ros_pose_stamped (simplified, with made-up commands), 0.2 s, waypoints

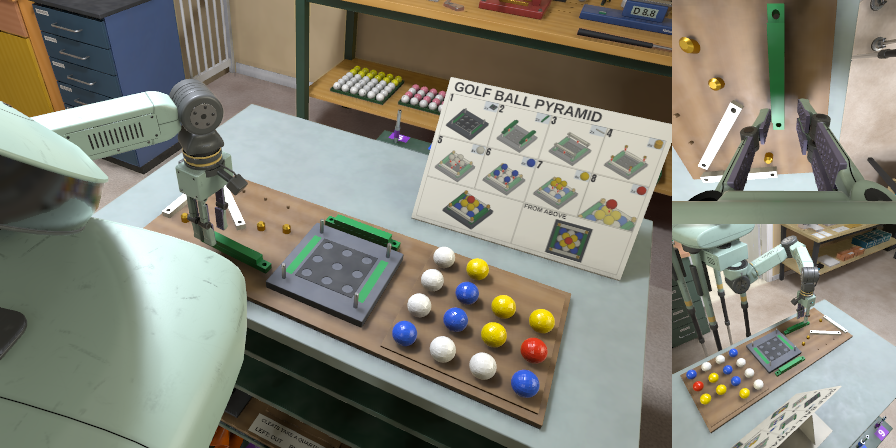R 631 66 67, 0 0 -100, -94 34 0, 33. Base. Camera -50 -296 703, 75 14 -64, 22 -98 4
pose: {position: {x: 0.6308, y: 0.0660, z: 0.0673}, orientation: {x: -0.576, y: 0.817, z: 0.002, w: 0.001}}
gripper: {position: 0.0335}
base: {forward: 0.0000, left: 0.0000, turn_left: 0.000}

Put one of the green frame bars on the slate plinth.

pose: {position: {x: 0.6306, y: 0.0639, z: 0.0679}, orientation: {x: -0.576, y: 0.818, z: 0.002, w: 0.001}}
